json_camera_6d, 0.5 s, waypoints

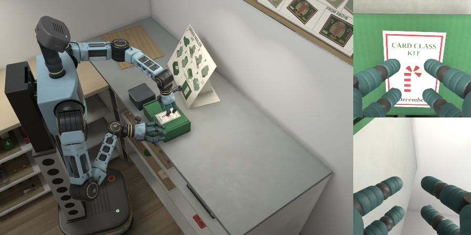R -67 73 1631, 97 7 23, 22 -68 -70, 18, tips 19 -17 131, 19 17 131, -19 18 131, -19 -17 131. L -42 -38 1788, 7 66 75, 50 63 -60, 24, tips 19 20 131, 19 -20 131, -19 -20 131, -19 20 131. Base. Camera 1394, -2 -68 -73
{"right": {"position": [-0.067, 0.073, 1.631], "rotation": [-0.106, -0.731, 0.674, 0.219, -0.678, -0.701], "gripper": 0.018, "thumb": [0.019, -0.017, 0.131], "index": [0.019, 0.017, 0.131], "middle": [-0.019, 0.018, 0.131], "ring": [-0.019, -0.017, 0.131]}, "left": {"position": [-0.042, -0.038, 1.788], "rotation": [0.863, -0.418, 0.283, 0.499, 0.626, -0.599], "gripper": 0.024, "thumb": [0.019, 0.020, 0.131], "index": [0.019, -0.020, 0.131], "middle": [-0.019, -0.020, 0.131], "ring": [-0.019, 0.020, 0.131]}, "base": [0.000, 0.000, 0.000]}

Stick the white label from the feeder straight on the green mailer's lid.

{"right": {"position": [-0.067, 0.073, 1.631], "rotation": [-0.101, -0.731, 0.675, 0.217, -0.678, -0.702], "gripper": 0.018, "thumb": [0.019, -0.017, 0.131], "index": [0.019, 0.017, 0.132], "middle": [-0.019, 0.018, 0.132], "ring": [-0.019, -0.016, 0.131]}, "left": {"position": [-0.064, -0.014, 1.795], "rotation": [0.865, -0.402, 0.300, 0.499, 0.627, -0.598], "gripper": 0.024, "thumb": [0.019, 0.020, 0.131], "index": [0.019, -0.021, 0.131], "middle": [-0.019, -0.020, 0.131], "ring": [-0.019, 0.019, 0.131]}, "base": [0.000, 0.000, 0.000]}
